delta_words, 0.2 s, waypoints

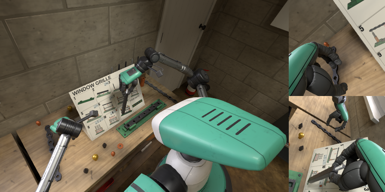R -10 540 532, -8 100 -4, -85 -9 -52, 2, tips 15 34 124, 17 57 125, 6 44 66, -10 40 59, -20 38 56. L -244 662 361, 0 100 1, 71 1 -71, 40, tips 15 -20 124, 24 -74 126, 6 -74 126, -10 -40 66, -21 -39 60. Base. Camera 815, 11 71 69, 99 -15 0

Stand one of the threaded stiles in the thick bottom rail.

R right 13 down 36 near 15 tipaway 1 ccw 7 tipright 2 close 2t502516494i502484494m500500500r500500500l501500500 L right 0 close 1t500500500i500499500m500499500r500500500l500501500 B500500500
